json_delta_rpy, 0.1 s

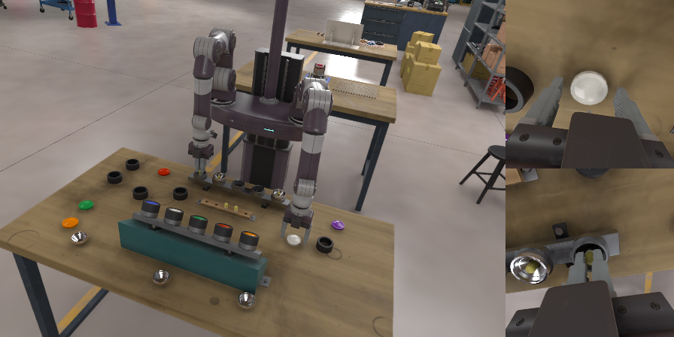R 282 -172 920, 0 0 -100, 0 -100 0, 12. L 460 296 871, 1 0 -100, 0 -100 0, 74. Base. Camera 1452 397 1752, -82 -24 -53, -33 94 10

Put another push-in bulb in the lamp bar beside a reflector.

{"right": {"grip": 0.01}, "left": {"position": {"x": 0.3, "y": 0.0, "z": -0.3}}}
